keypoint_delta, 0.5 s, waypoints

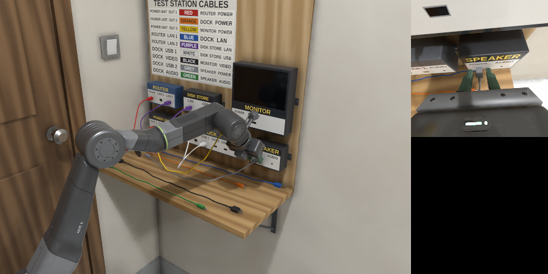R 170 514 1090, 43 72 54, 79 -1 -62, 31. Base. Camera 1426, 0 37 93, 100 0 0

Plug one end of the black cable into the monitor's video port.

R425448410506498500505498498 B500500500
